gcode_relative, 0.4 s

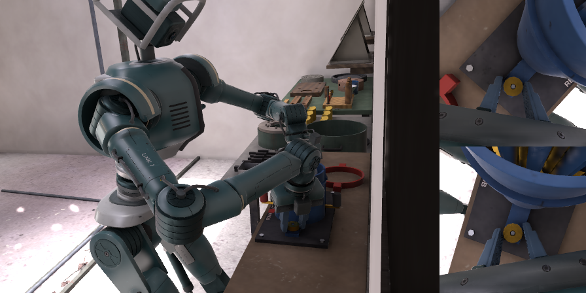R 412 -105 35, -17 30 -94, 86 51 1, 34. L 410 115 35, 18 -29 -94, -86 -51 0, 34. Base. Camera 585 -1039 540, -33 90 -30, 94 32 -8

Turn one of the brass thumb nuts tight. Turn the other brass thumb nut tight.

T1 G91 G1 X0.0 Y-0.2 Z-0.1 A0.0 B0.4 C-15.4 S21.9
T2 G91 G1 X0.5 Y0.5 Z-0.3 A0.3 B-0.1 C-15.6 S23.1
